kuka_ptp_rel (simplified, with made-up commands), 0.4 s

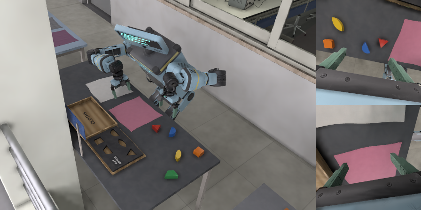R joints 123 13 -75 107 -81 96 1, 393 30 896, -12 14 -98, -99 -10 11, 110. L joints 49 119 4 111 123 -97 21, 364 458 1034, 0 0 -100, 0 -100 0, 110. Torso joints 291. Base. Camera 1268 1388 2153, -51 -57 -64, -78 62 6

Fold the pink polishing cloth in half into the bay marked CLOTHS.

R: PTP_REL {A1 4.71, A2 -5.46, A3 -5.34, A4 -1.06, A5 -1.65, A6 0.53, A7 6.24}
L: PTP_REL {A1 0.01, A2 0.05, A3 0.07, A4 -0.03, A5 0.06, A6 -0.04, A7 0.00}
